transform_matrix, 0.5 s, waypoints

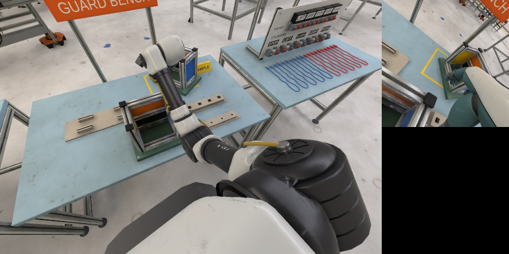R 584 -272 315, 1 0 -100, 98 -19 1, 96, tips 15 -12 123, 24 105 124, 6 106 125, -10 40 66, -21 39 59. Base. Head -35 55. Camera 51 -45 766, 47 -33 -82, -57 -82 0
matrix: 0.191 0.981 0.011 0.584 0.982 -0.191 -0.001 -0.272 0.002 0.011 -1.000 0.315; gripper: 0.096; thumb: 0.015 -0.012 0.123; index: 0.024 0.105 0.124; middle: 0.006 0.106 0.125; ring: -0.010 0.040 0.066; little: -0.021 0.039 0.059
base: 0.000 0.000 0.000
head: -0.609 0.959

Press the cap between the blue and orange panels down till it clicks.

matrix: 0.190 0.982 0.004 0.576 0.982 -0.190 0.002 -0.270 0.003 0.003 -1.000 0.318; thumb: 0.015 -0.013 0.123; index: 0.023 0.105 0.124; little: -0.022 0.039 0.059
head: -0.608 0.959
